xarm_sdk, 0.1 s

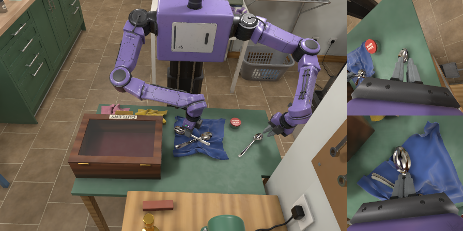R 425 -8 23, -3 -6 -100, -88 47 0, 6. L 445 356 69, -30 -23 -93, 54 76 -36, 14. Base. Camera 1150 -117 931, -68 3 -73, 0 100 4
right.set_servo_cartesian([424.8, -7.6, 23.3, 180.0, -4.2, -118.1])
right.set_gripper_position(55)
left.set_servo_cartesian([444.8, 356.2, 69.3, -158.8, -6.1, 142.3])
left.set_gripper_position(124)
base.move(0.0, 0.0, 0.0)

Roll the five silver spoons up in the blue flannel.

right.set_servo_cartesian([425.1, -7.3, 23.6, 180.0, -4.2, -118.0])
right.set_gripper_position(33)
left.set_servo_cartesian([444.7, 356.5, 69.4, -158.8, -6.0, 142.3])
